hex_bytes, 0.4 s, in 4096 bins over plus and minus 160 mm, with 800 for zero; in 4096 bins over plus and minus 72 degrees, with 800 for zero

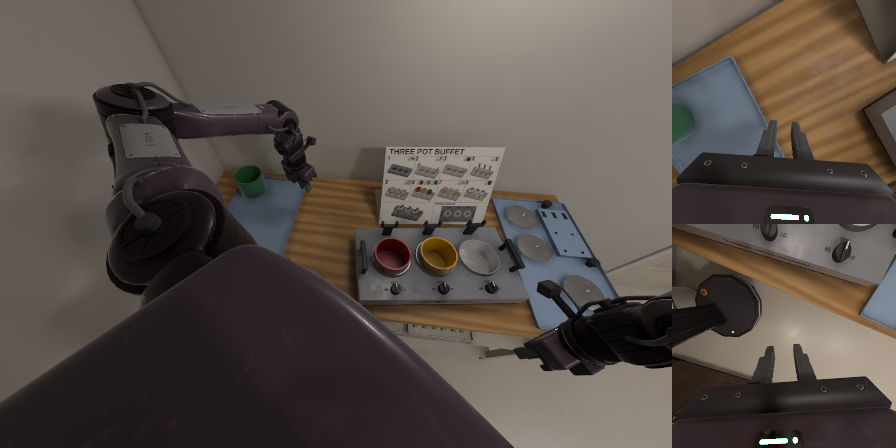R 408 545 52, 0 100 0, 94 0 35, 26. L -112 595 576, 11 99 12, 78 -1 -63, 20. Base. Head 47 55. Camera 762, 0 82 57, 100 0 0

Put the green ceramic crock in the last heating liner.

800800800800800800C3370027C7C7807850805D25800800800800800
